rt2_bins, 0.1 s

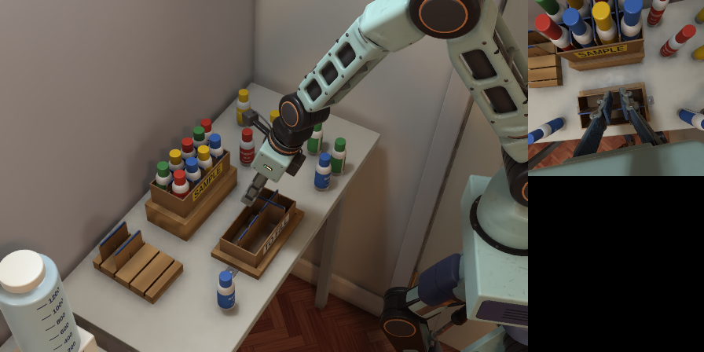R 509 -90 102, 32 -9 -94, -27 -96 0, 18. Camera 373 817 1153, 8 -67 -74, -99 -15 3

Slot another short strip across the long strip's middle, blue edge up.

0 135 137 129 128 128 141 222
